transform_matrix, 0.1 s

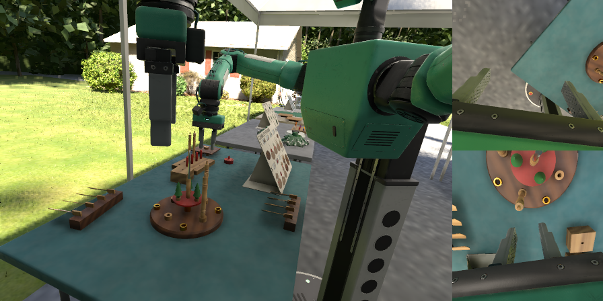R 479 -190 253, 1 1 -100, 93 -37 0, 34. L 589 370 450, 0 0 -100, 0 -100 0, 110. Base. Camera 564 685 515, -17 -94 -30, -98 15 8
right matrix: 0.373 0.928 0.008 0.479 0.928 -0.373 0.008 -0.190 0.011 0.004 -1.000 0.253; gripper: 0.034
left matrix: 1.000 0.001 -0.002 0.589 0.001 -1.000 -0.001 0.370 -0.002 0.001 -1.000 0.450; gripper: 0.110
base: 0.000 0.000 0.000

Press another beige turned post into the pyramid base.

right matrix: 0.614 0.789 0.002 0.479 0.789 -0.614 0.000 -0.242 0.002 0.002 -1.000 0.258
left matrix: 1.000 0.001 -0.001 0.588 0.001 -1.000 0.000 0.369 -0.001 0.000 -1.000 0.450
